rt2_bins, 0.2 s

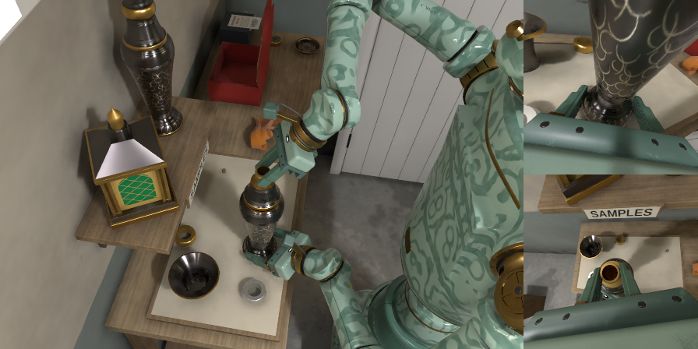R 474 -17 1114, 56 16 -81, 27 -96 -1, 31. L 472 -15 835, 80 -41 -43, -45 -89 0, 80. Base. Camera 397 535 1816, 9 -61 -78, -98 -17 2

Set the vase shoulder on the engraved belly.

0 128 128 125 128 128 128 254 128 128 128 128 128 128 94 128 128 128
